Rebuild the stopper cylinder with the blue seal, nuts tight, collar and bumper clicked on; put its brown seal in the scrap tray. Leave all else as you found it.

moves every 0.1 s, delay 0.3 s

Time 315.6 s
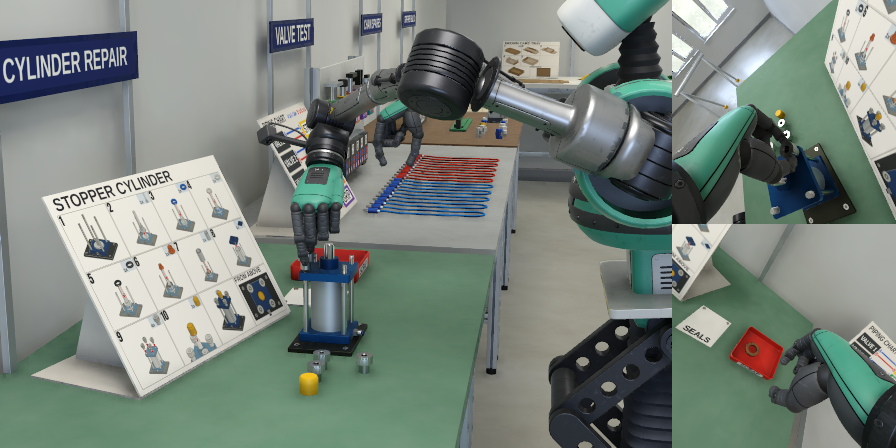C513 R530575716500600500402500520022t515522624i515573626m507544574r490540566l479539559e620564752 L491597618500600500523500597009t516470624i515436625m507455563r490457556l478458551e535525572

L498499499500560500500
L498499499500560500500
L499499500500558500500e517512451
L499499500500555500500
L499499500501549500500
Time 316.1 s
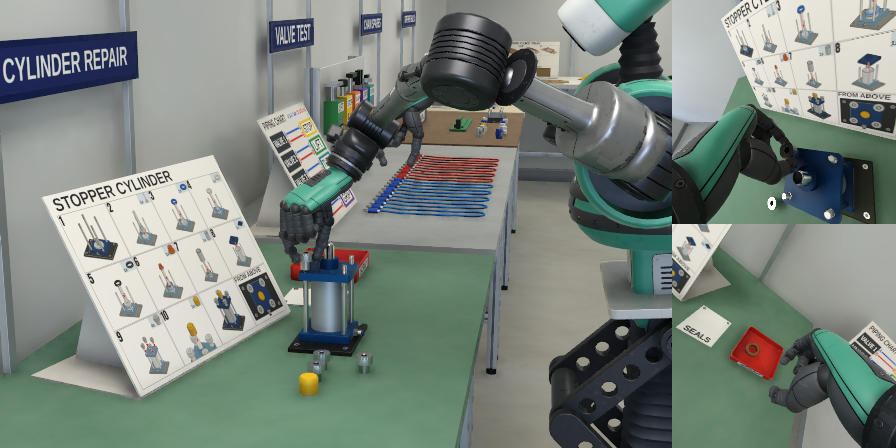C513 R530575716500600500402500520022t515522624i515573626m507544574r490540566l479539559e620564752 L490597617500600500595500530010t515471624i515437625m507455563r490457556l478458551e541520549

L500499500501544500500e508515479
L500499500501541500500
L500499500501539499500
L500499500501539499500
L500500500501540499500
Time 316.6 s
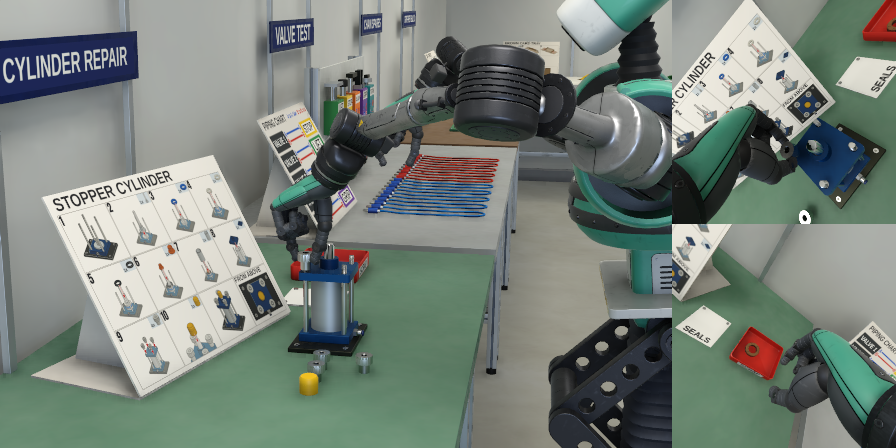C513 R530575716500600500402500520022t515522624i515573626m507544574r490540566l479539559e620564752 L490597618500600499583500445009t516471624i515437625m507455563r490457556l478458551e548528530

L501500500500544499500
L501500500500549499500
L501500500500554498500e477514536
L501500500500558498500
L502500501500560499500
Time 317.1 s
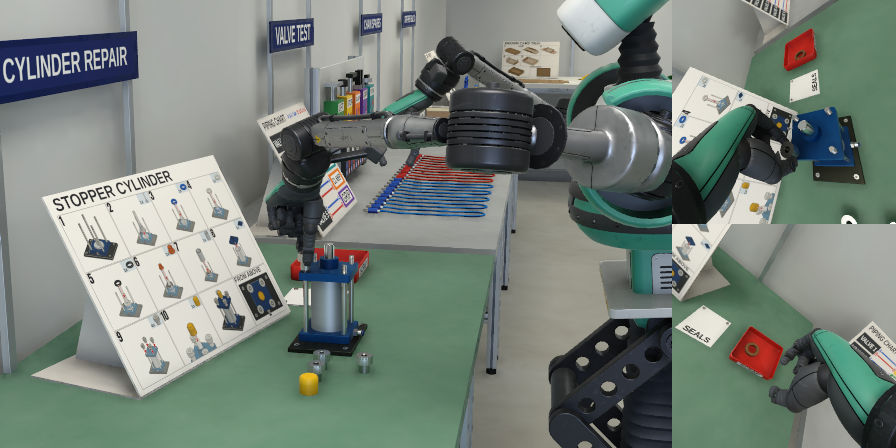C513 R530575716500600500402500520022t515522624i515573626m507544574r490540566l479539559e620564752 L490597618499600499515500401009t516470624i515437625m507455563r490457556l478458551e545539531

L502500501499561499500t499485495e481505563
L502500500499561499500
L501500500499561500500
L501499500499547500500
L501499500498523499500
